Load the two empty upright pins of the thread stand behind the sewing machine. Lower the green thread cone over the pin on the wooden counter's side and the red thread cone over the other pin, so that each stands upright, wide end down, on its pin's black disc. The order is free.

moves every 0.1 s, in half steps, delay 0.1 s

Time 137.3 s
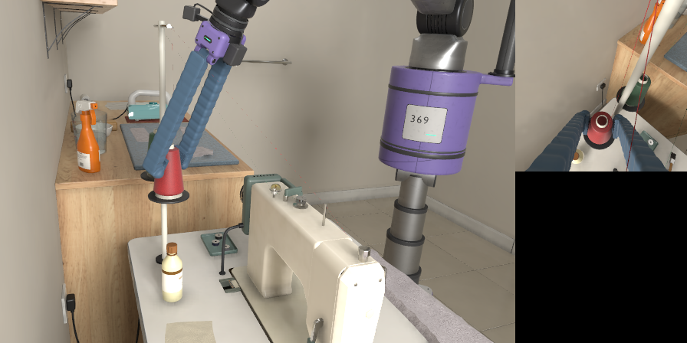C519 R454572468461589524553500585052e561435517

hold
hold
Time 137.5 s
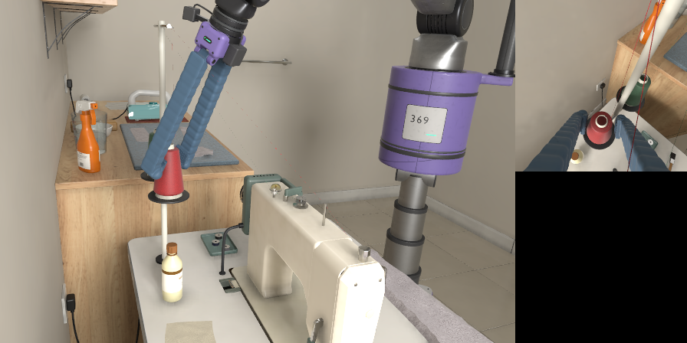C519 R454573468461589524553500585067e561435517

R504486498
R512470494
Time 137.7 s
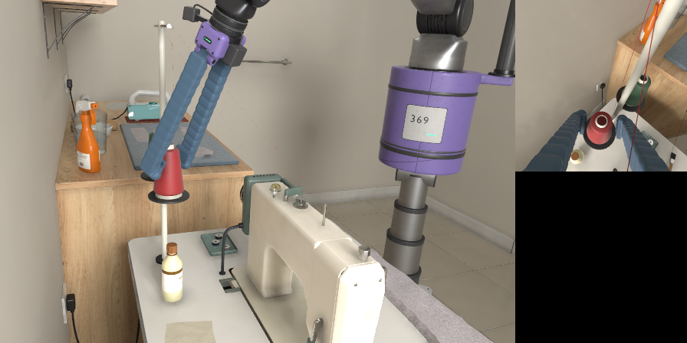C519 R454573468461589524553500585068e561435517

R521450491500500500507
R529434487
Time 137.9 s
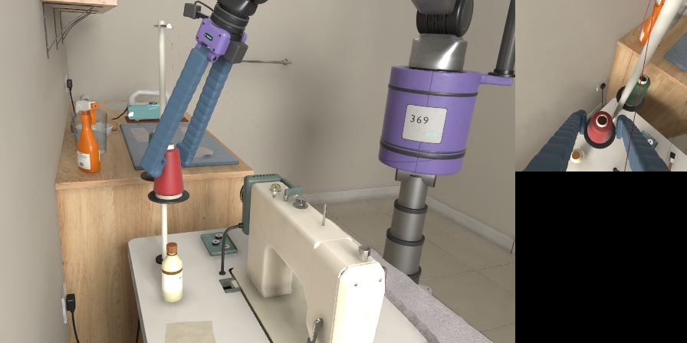C519 R455570467461589524553500585068e562433517

R533422482500500500510
R536418481
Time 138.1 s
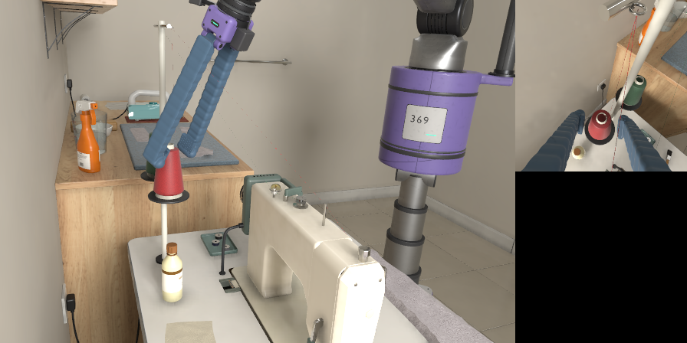C519 R458564465461589524553500585075e565428517

R536420481501502498511
R534422483
